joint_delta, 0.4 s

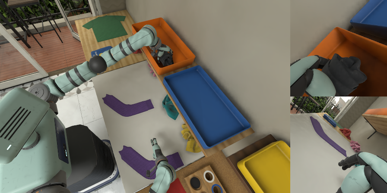R joints 45 57 -35 95 123 -66 -30, 513 -171 838, 0 28 -96, 28 92 26, 81, tips 12 -11 103, 18 88 105, 3 89 105. L joints 102 34 -27 35 74 -97 43, 745 211 1127, 4 -5 -100, -100 0 -4, 56, tips 13 -10 104, 18 -77 104, 4 -80 105. Torso joints 195. Base. Camera 403 -276 1696, 21 46 -86, 91 -40 1

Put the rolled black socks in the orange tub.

R500500500500500500500499t500500500i500501500m500500500 L496501500501496512495516t501515499i500494500m500500500 B500500500
